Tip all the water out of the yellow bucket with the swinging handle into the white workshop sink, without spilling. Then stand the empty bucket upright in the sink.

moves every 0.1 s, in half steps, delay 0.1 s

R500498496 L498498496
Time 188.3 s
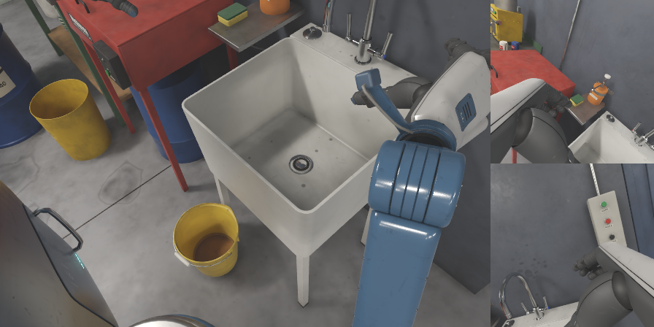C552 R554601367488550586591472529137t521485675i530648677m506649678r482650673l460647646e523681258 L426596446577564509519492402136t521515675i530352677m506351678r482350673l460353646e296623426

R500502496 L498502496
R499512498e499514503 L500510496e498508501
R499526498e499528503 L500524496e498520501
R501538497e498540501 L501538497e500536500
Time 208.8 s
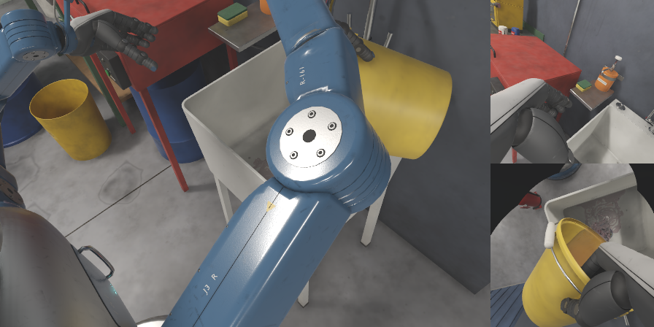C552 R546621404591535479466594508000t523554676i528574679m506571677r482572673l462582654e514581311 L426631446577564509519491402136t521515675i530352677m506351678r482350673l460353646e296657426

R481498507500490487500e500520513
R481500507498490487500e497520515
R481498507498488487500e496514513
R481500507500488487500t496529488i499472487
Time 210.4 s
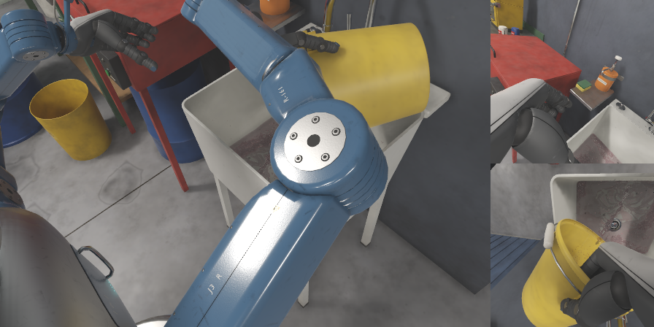C552 R531624414599504511496600500000t523553676i530573679m506570676r482571673l462582654e515585312 L426631446577564509519491402136t521515675i530352677m506351678r482350673l460353646e296657426

R481502498502490486500t495530488e505522506
R481500498502490486500
R481498498503490487500
R487496497502494490500
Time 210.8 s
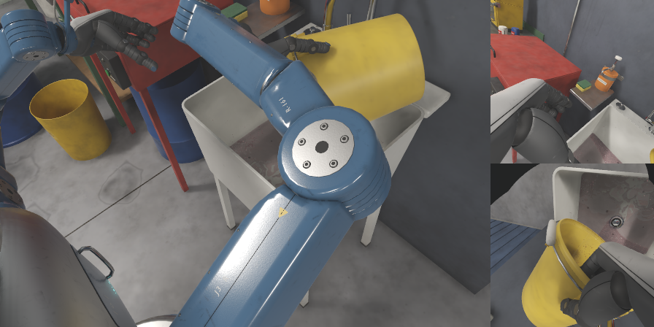C552 R527624415598496519504600501000t523553676i530573679m506570676r482571673l462582654e517588312 L426631446577564509519491402136t521515675i530352677m506351678r482350673l460353646e296657426

hold
hold
hold
hold
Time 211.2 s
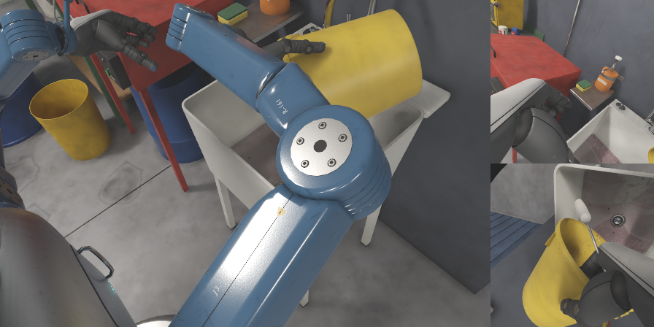C552 R525624415597492522508600502000t523552676i530573679m506570676r482571673l462582654e517587312 L426631446577564509519491402136t521515675i530352677m506351678r482350673l460353646e296657426

hold
R499492494
Rt494530488
R499494494
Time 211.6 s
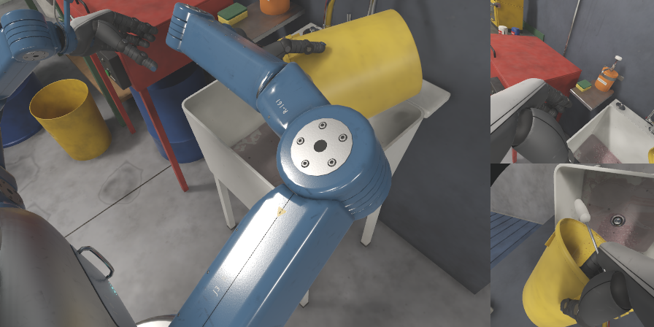C552 R525624415597492522508600502000t523552676i530572679m506570676r482571673l462582654e517587312 L426631446577564509519491402136t521515675i530352677m506351678r482350673l460353646e296657426

hold
hold
hold
hold
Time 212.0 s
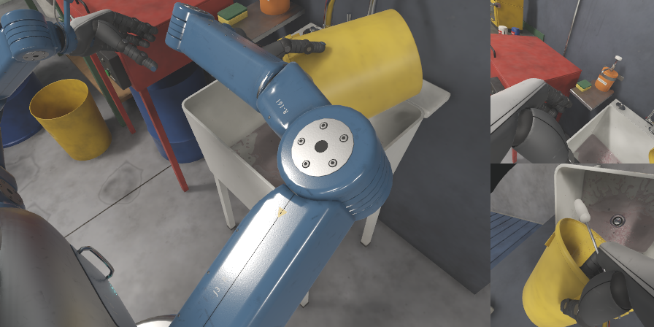C552 R525624415597492522508600502000t523552676i530572679m506570676r482571673l462582654e517587312 L426631446577564509519491402136t521515675i530352677m506351678r482350673l460353646e296657426

hold
Ri497472487
hold
hold
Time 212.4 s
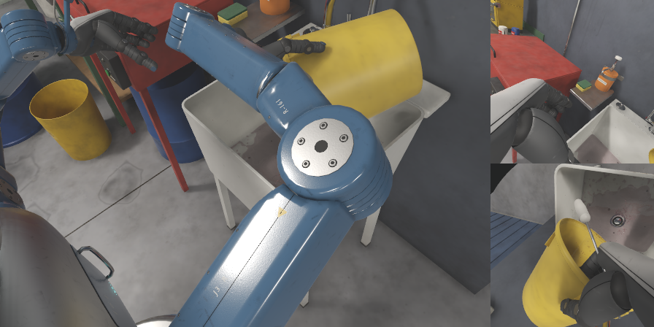C552 R525624415597492522508600502000t523552676i530572678m506569676r482571673l462582654e517587312 L426631446577564509519491402136t521515675i530352677m506351678r482350673l460353646e296657426

hold
hold
hold
hold
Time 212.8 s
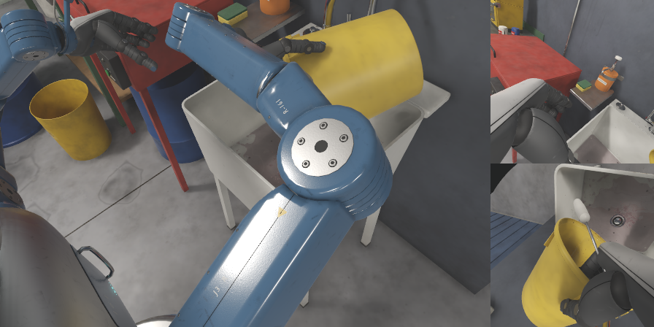C552 R525624415597492522508600502000t523552676i530572678m506569676r482571673l462582654e517587312 L426631446577564509519491402136t521515675i530352677m506351678r482350673l460353646e296657426

hold
hold
hold
hold
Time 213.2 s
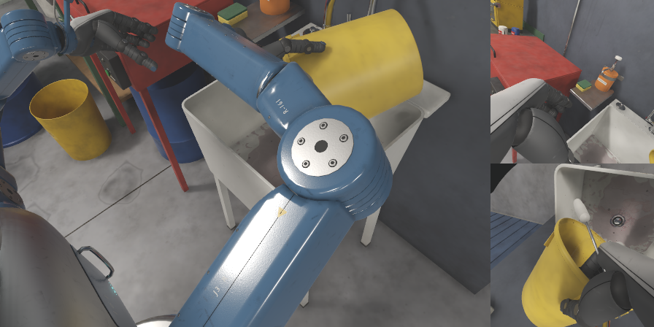C552 R525624415597492522508600502000t523552676i530572678m506569676r482571673l462582654e517587312 L426631446577564509519491402136t521515675i530352677m506351678r482350673l460353646e296657426

hold
hold
Rt493530488i497472486
hold
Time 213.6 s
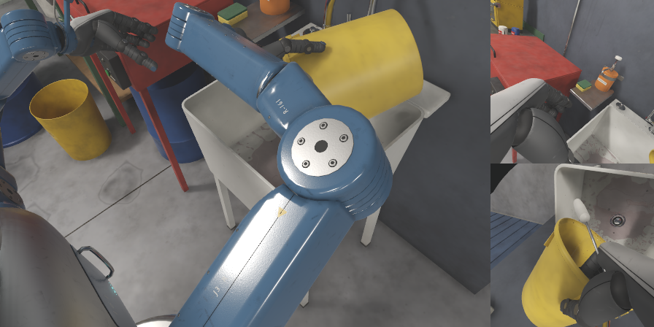C552 R525624415597492522508600502000t523552676i530572678m506569676r482571673l462582654e517587312 L426631446577564509519491402136t521515675i530352677m506351678r482350673l460353646e296657426

hold
hold
hold
hold
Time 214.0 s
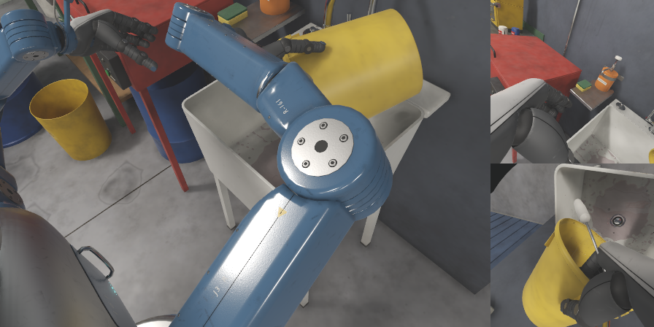C552 R525624415597492522508600502000t522552676i529572678m506569676r482571673l462582654e517587312 L426631446577564509519491402136t521515675i530352677m506351678r482350673l460353646e296657426

hold
hold
hold
hold
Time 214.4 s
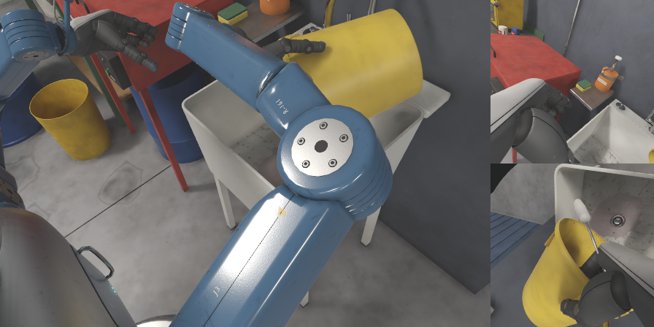C552 R525624415597492522508600502000t522552676i529572678m506569676r482571673l462582654e517587312 L426631446577564509519491402136t521515675i530352677m506351678r482350673l460353646e296657426

hold
hold
R494478485498502505500e492480497
R488462472495504512500e485456488
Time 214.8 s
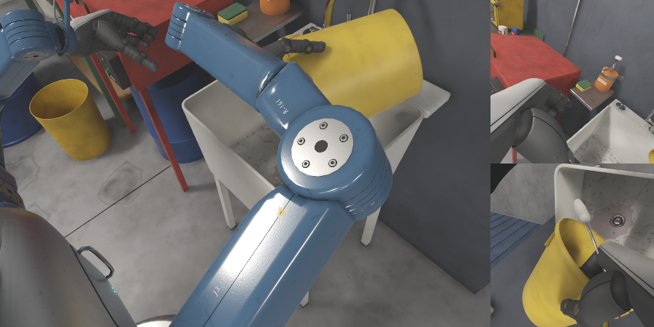C552 R525624415597492522508600502000t522552676i529572678m506569676r482571673l462582654e517587312 L426631446577564509519491402136t521515675i530352677m506351678r482350673l460353646e296657426

R484448465495506516500e478444484
R485450467493510522500e475448486
R486450469493512526500e473452487
R487454471492512529500e472456490
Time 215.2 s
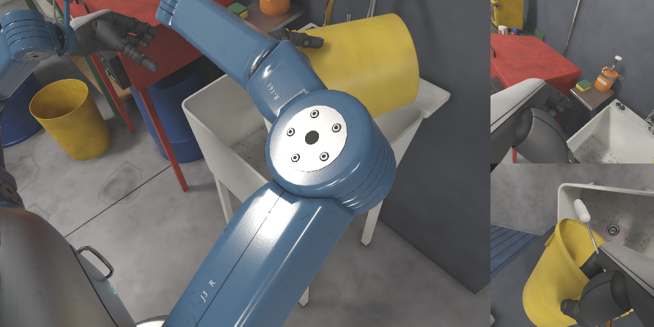C552 R522616409598505518495600496000t522552676i529572678m506569676r482571673l462582654e514576307 L426631446577564509519491402136t521515675i530352677m506351678r482350673l460353646e296657426

R491460473493514530500e470458493
R493466477494516532500e476474501
R496476484495516534500e488500511
R500488491495516534500e497518520
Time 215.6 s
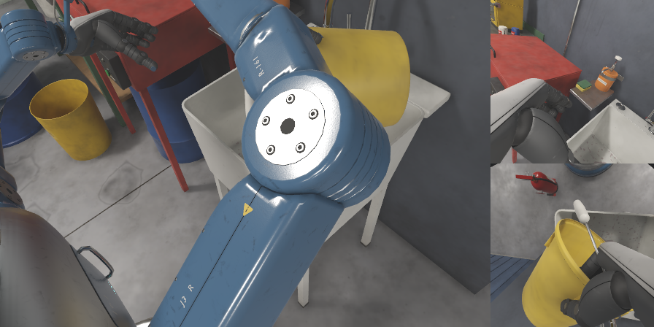C552 R520609403596528507472596492000t522552676i529572678m506569676r482571673l462582654e509567304 L426631446577564509519491402136t521515675i530352677m506351678r482350673l460353646e296657426

R503500496497516533500e502528526
R503512501498516535500
R505522506500516534500
R510530511501516533500
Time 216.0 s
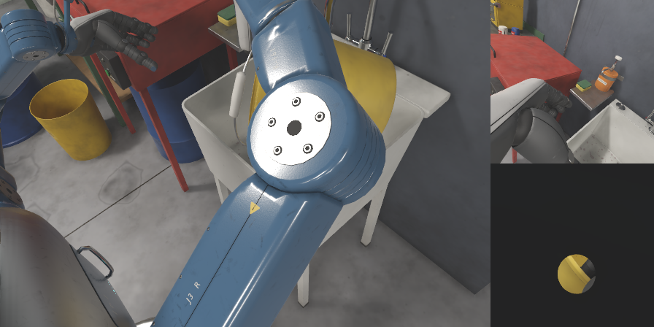C552 R519611402585553495447584494000t522552676i529572678m506569676r483570673l462582654e510572307 L426631446576564509519491402136t521515675i530352677m506351678r482350673l460353646e296657426

R509538513503516532500
R511544517506516533500e508548529
R513552520506516533500e508552525
R514558522508516532500e513558525
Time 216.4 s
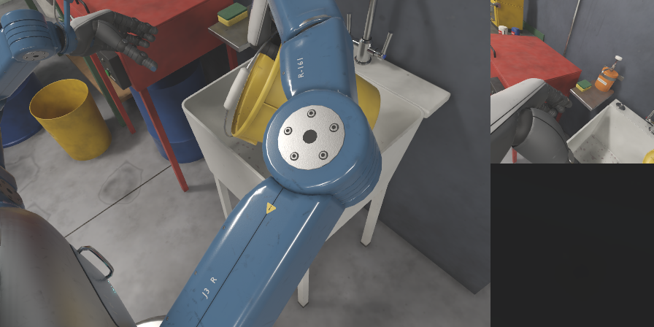C552 R520621406567573487427568503000t522552676i529572678m506569676r482570673l462582654e513581312 L426631446576564509519491402136t521515675i530352677m506351678r482350673l460353646e296657426

R515564524509516531500e517562520
R516568526512516532500e520564517
R516572526514518531500e524568512
R514576527514520531500t493529488i498471486r501495498e524570508
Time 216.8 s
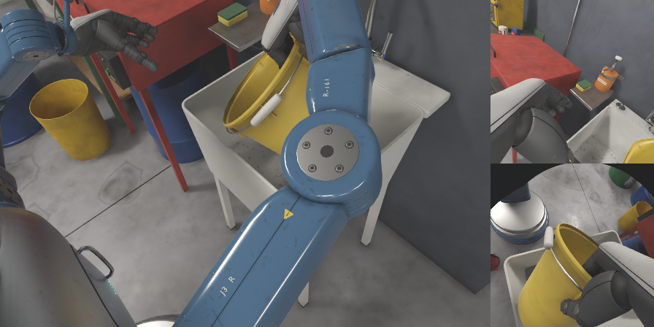C552 R522636412546587484414548516000t522552676i529572678m506569676r483570673l462582654e518593314 L426631446577564509519491402136t521515675i530352677m506351678r482350673l460353646e296657426

R512576528516520530500e526570507
R512578528517520529500e529570499
R514576527517520529500e528574493
R513574525518522527500e531584486
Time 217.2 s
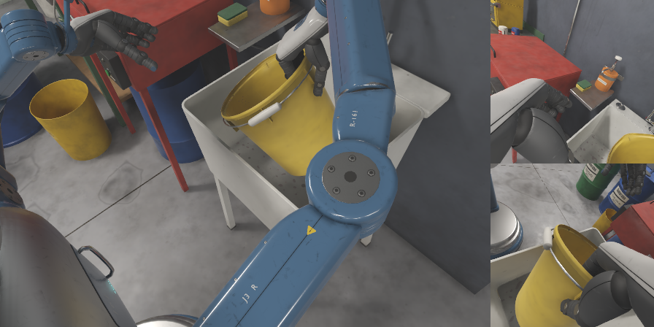C552 R524654418523597487409526533000t522552676i530572678m506569676r483571673l462582654e524608314 L426631446577564509519491402136t521515675i530352677m506351678r482350673l460353646e296657426

R512572523520524526500e536586482
R509572522522526525500e538584469
R508570520521526523500e535576464
R506570520523526522500e535580464
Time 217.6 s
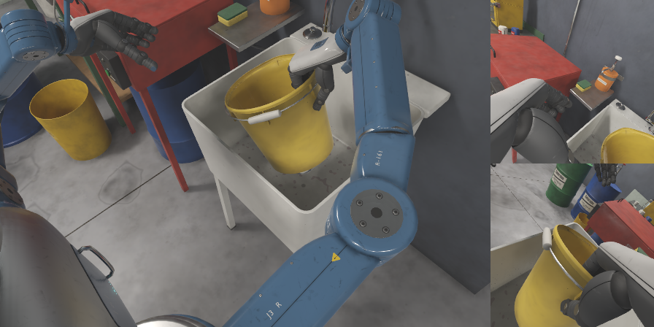C552 R525671425503600497414504551000t522551676i530571678m506569676r483571673l462582654e532624309 L426631446577564509519491402136t521515675i530352677m506351678r482350673l460353646e296657426

R502568521523528519500e533580458
R501572520523528519500e528588454
R498572519523528518500e523582457
R498576519523528515500e517586460
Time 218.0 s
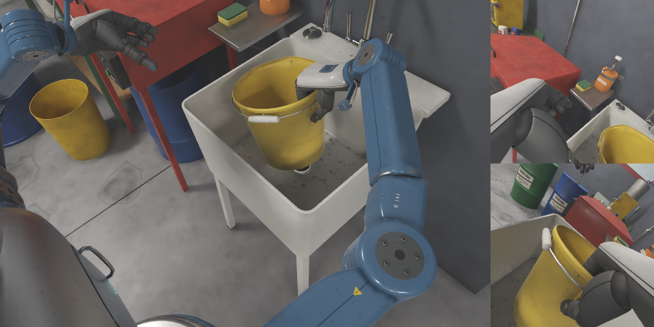C552 R525687431490599511427485566000t522551677i530571678m506569676r483571673l462582654e539640300 L426631446577564509519491402136t521515675i530352677m506351678r482350673l460353646e296657426

R498574517522526511500e511580465
R497572515519522511500e503574471
R495566512514516506500e496562479
R495558507512512505500r501493497e494552488
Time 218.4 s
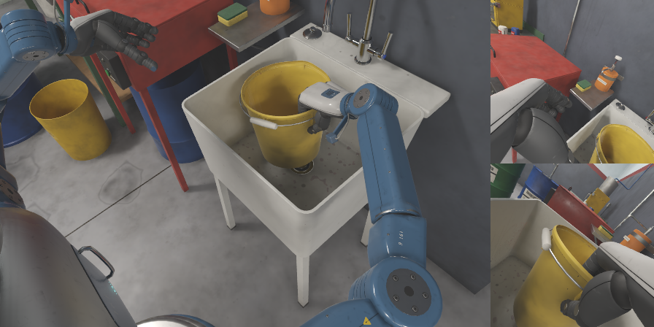C552 R525704436485596525442471576000t522551677i530571678m506569676r482571673l462582654e542655291 L426631446577564509519491402136t521515675i530352677m506351678r482350673l460353646e296657426

R495546503508508503500
R497538499507504501500
R497528499
R499520498
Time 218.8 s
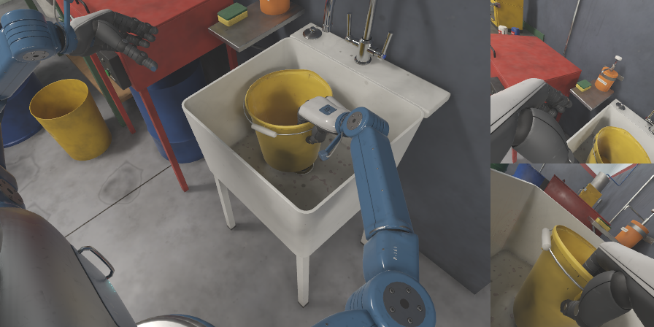C552 R524717438485594529448467579000t522551677i530571678m506569676r482571673l462582654e542663289 L426631446577564509519491402136t521515675i530352677m506351678r482350673l460353646e296657426

R499508498504500503500
R499498498505500504500
hold
R498494496
